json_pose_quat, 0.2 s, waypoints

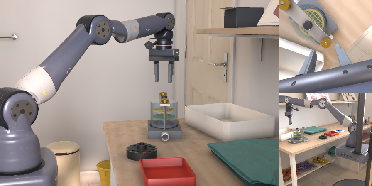R 607 310 202, 0 0 -100, -74 68 0, 46. Camera 162 -1097 391, 24 96 -16, 97 -24 0
{"arm": {"position": [0.607, 0.310, 0.202], "rotation": [0.001, -0.402, 0.916, 0.000], "gripper": 0.046}}

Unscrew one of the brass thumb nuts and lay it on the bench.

{"arm": {"position": [0.607, 0.310, 0.195]}}
